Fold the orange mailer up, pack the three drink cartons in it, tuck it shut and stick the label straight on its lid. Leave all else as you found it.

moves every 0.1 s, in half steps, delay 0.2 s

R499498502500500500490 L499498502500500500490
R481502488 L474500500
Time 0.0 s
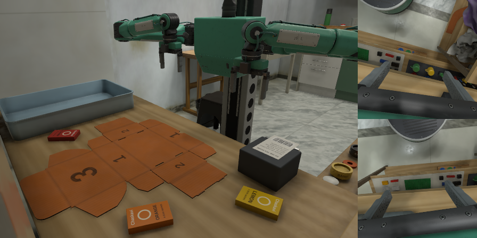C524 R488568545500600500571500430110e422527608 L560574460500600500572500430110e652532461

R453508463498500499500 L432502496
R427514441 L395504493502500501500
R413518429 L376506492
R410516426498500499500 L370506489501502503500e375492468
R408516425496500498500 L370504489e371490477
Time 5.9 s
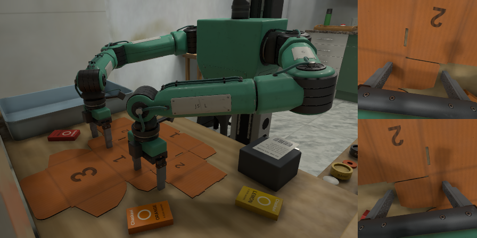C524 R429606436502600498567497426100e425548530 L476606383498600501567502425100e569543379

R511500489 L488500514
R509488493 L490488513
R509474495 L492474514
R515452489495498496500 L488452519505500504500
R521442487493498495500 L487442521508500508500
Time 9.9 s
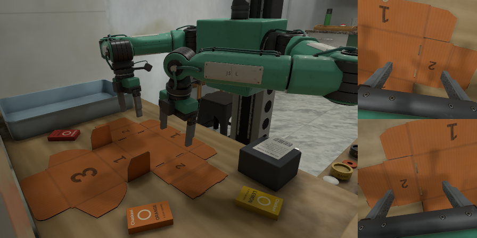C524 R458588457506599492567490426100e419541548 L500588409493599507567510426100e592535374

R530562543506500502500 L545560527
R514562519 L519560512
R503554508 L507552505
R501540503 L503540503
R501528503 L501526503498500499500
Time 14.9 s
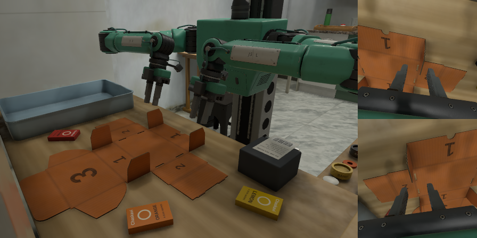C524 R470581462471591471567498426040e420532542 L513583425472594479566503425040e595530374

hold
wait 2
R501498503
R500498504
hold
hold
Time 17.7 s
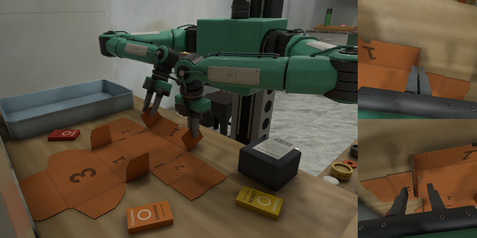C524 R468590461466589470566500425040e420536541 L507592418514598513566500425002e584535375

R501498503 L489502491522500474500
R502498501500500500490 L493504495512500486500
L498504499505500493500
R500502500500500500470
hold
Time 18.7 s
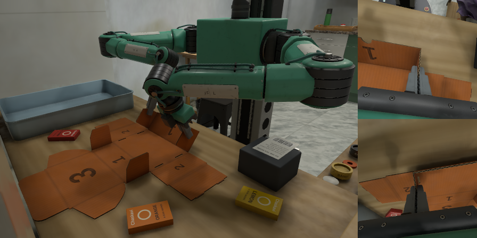C524 R468591461466589470566500425002e420537541 L504592416534589530566501425014e575538377

R493500495512500486500 L446508454e453496513
R487502490523500475500 L415512428
R481504483532500464500 L398516412499500497500
R479508483537500457500 L399518410
R479512483538500455500 L403518416e392506557
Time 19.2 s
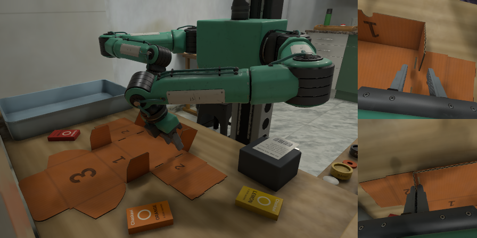C524 R465591458482597484567500425002e420538541 L488595401535588531566500425040e562539381

R481514483537500459500 L414516425
R486514486529500467500 L428510438
R491512490523500475500 L446510452500500500492
R496508494512500486500 L472504473
L494502493497502501468
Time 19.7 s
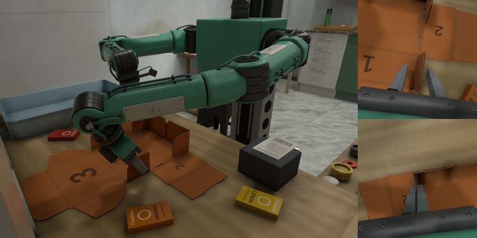C524 R460593454517597515567500426002e423542534 L467598382535588532567501426032e535541398

L504500500
L506500502
L504502502
L504500502497500501500
L505496504490500509500
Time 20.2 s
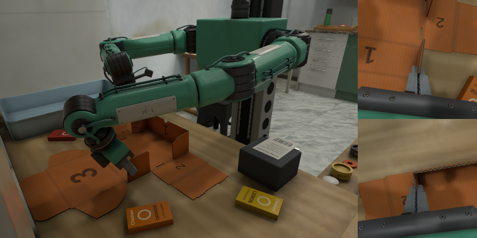C524 R460593453519597516567500426002e423543533 L466599381535588532566500425002e533542400

L508490508483500519500
L513484510474500530500
Re500504500 L516480513469502537500e599466435
L519480517465502544500e604464442
L521478522459502548500
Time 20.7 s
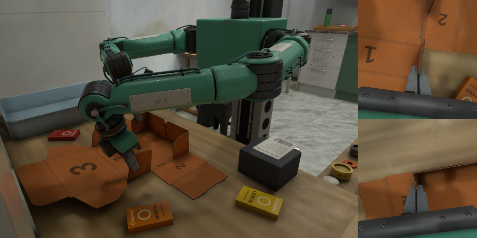C524 R460593454519597517567500426002e423543533 L468596383517598514567499426002e551536386

R503502499 L527482524456502553500
R507502494499502502500 L534486523455502555500
R511502489 L540492519456502553500
R513502484 L541498515457502551500
R515502480 L543504511459502548500e573522487
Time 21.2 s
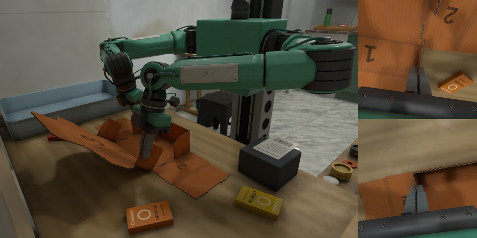C524 R461593453520596518567500426002e424543532 L475591387470591472567500426002e580530376

R518502477e505500487 L542510509463502543500e560532490
R518502477e509496478 L539514505467500538500e548546494
R515502480 L533516503472500532500e535546499
R513502484 L524516504479500524500
R509502489 L516514504485500515500
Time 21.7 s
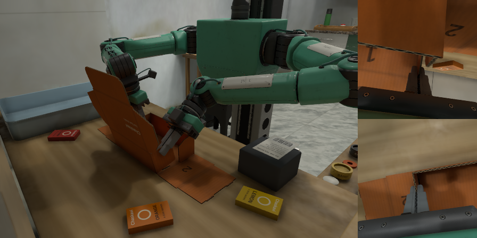C524 R465594449519596518567500426002e426543527 L485591389437555445566500425002e597539373

R506502492 L509512504492498508500
L503510503499500502500
hold
hold
R502500494497502503528
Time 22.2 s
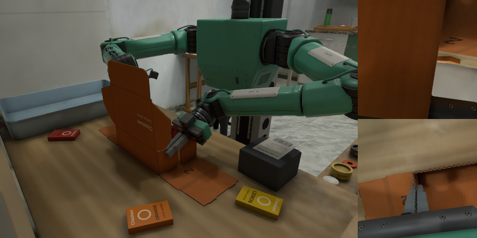C524 R466594448520596518567500426002e426543526 L488592390433543440567500426002e599544374

R502492494
R498464499
R490434509495502502495
R467428523486502503500
R441438538476502505500 L501508498503500499500
R422458552471502503500 L503508497507500503500
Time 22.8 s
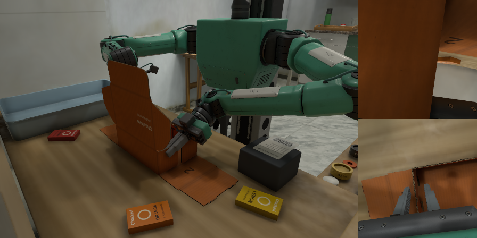C524 R465585448518597514567498425025e424538530 L488592390433544441566500425002e599544374

R412474561469502502500e469500628 L505508493512498507500
R411488567469504496500 L508508492517498511500
R414496571473502491500 L508508490520498515500e534508501
R419506570476502490500 L508508490519500512500
R428516563478502491475 L506508492516500509500
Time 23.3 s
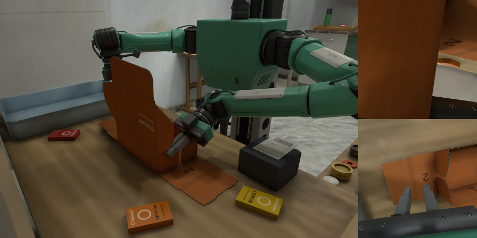C524 R443577463518597487564478427025e417539563 L489592389429544445566512425002e606545374

R455542540483502493500 L504508495508498506500
R486564512489500495500
R510580487 L502508496503498499500
R522580474
R526566474e500524474
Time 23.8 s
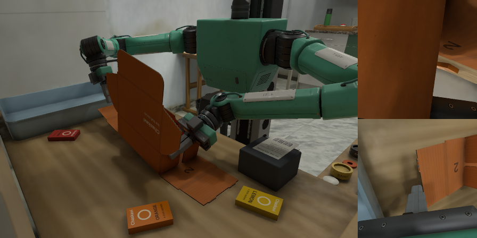C524 R431587473525593472562462431000e419548580 L490592388426543448564522427002e610546374

R521548481e500514480 L499508497499498497500
R518528482493500495500 L495508502491498490500
R520512478489500489500 L491506505484500482500
R528500468488502488500 L490508509478500480500e447490497
R536488461487502490500 L490508509480500481500
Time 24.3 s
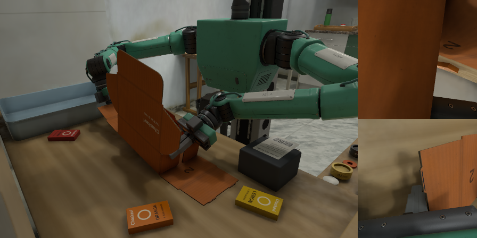C524 R436601467527591469561459432000e419554576 L489592388428544446565516426002e606545374

R538468461493500495500 L494508504488500488500
R531452467503500503500
R531442467512500512500
R531442467519500517520
R527448472524500521500 L499508497499498497500
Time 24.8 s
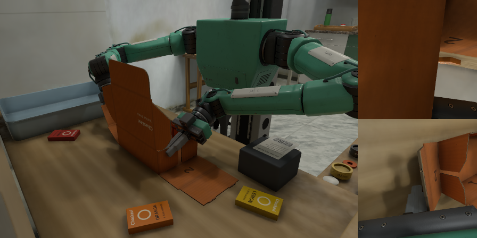C524 R444594458531589465559454434000e418552566 L488592390433545441566501425002e600543374

R521456476527500524540
R516460483529500525530e509442417
R514462486529500525537e512442418
R514466486525500523500e516448424 Le496508500
R516476483520500519524
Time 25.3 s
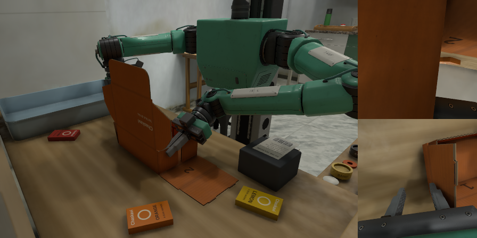C524 R450582451511599488565483426060e420537544 L488592390433545441566501425002e599543374

R520488474507500514500
R523508464495498511500
R523532460488500514500
R519550458482500516496
R509558467479500519500
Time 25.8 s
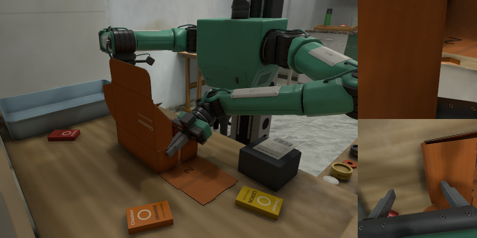C524 R454579444495600497567501425094e424532531 L488592390433545441567501425002e599544374

R498560478480500522485
R493554486480500522500e498516506
R489546491481500520480e498516506 Le497508501
R488538493483500519500
R489534495488500514475
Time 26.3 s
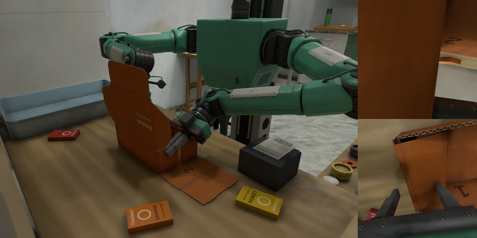C524 R456594437477595479567500425065e424538530 L488592390433545441566500425002e599544374

R494528500492500508500
R496518505498500504466
R495510507
hold
R496508505
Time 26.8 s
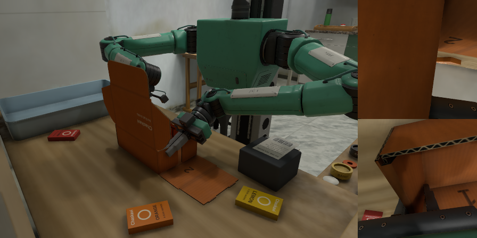C524 R454600436469590470567498426023e424541531 L488592390433545441566500425002e599544374

hold
R503506499
R503506497
hold
hold
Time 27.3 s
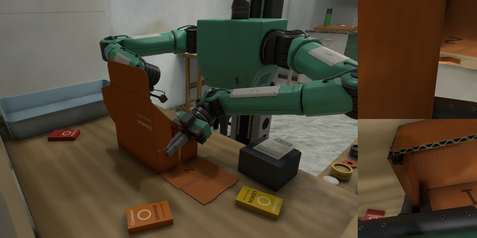C524 R453600437468590472567500425009e424541531 L488592390433545441567500425002e599544374

R503512499501500498509
R502522501
R500532500
R499538502
R499538502503500503500
R498538504508500508510
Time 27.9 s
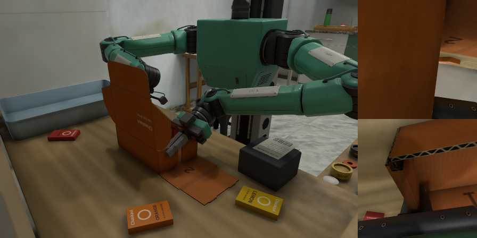C524 R453603437468591472567500426010e424543531 L488592390433545441567500425002e599544374

R496538505512500514507
R494540504513502516500e513504469
R495540502507502514500e510502476
Re508510482
Le498500499
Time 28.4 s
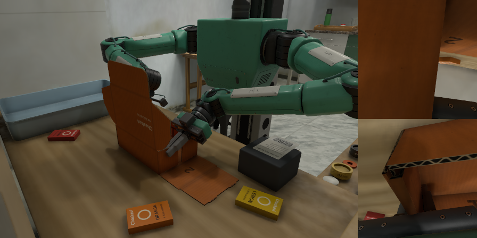C524 R453604438466591478568508427018e425541528 L488592390433545441567500425002e599544374

hold
hold
hold
R497524501499504508500 L496506500500500500514
R498508499494504504500 L492504503500500500516
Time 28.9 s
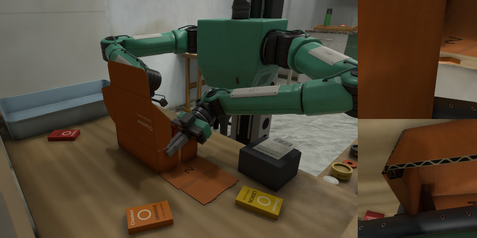C524 R453604438466592478568508427018e425541528 L488592390433545441567500425002e599543374

R500498496489506500500 L491498507
R500488496486504498483 L492486510500498500507
R499488497489502500500 L506458500501498498500
L524432488507500494500e536452497
Re502502496 L550436473523502481500e574436500
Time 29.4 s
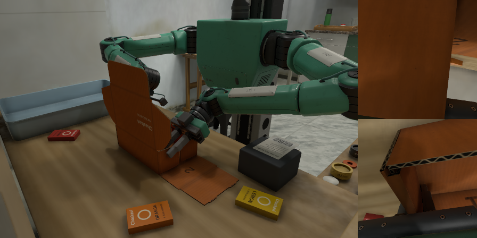C524 R453603437469591473567500426009e424542531 L486590392434547442566501425025e598542373

L570454462539502469500e599438506
R501498503493500495500 L580472453548502462500e603448512
R498500504489500489500 L582484448555506462500
R496498505483500484500 L580492442558510464500
R498498506481500483500 L577498435561512467500
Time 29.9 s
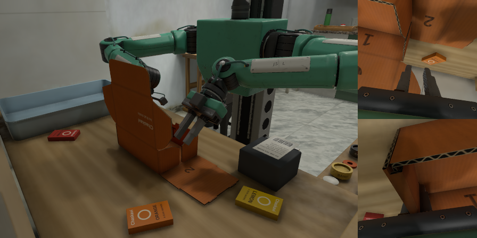C524 R453602437471591469567497426009e423543534 L503578383447576462566508425025e622528376

R498498506482500486500 L576504432561514469500
R498498506488500488500 L570508436560514471475
R498498504492500492500 L551528456550512478500
L527552483535510484500
L500576511517506490500e472518490
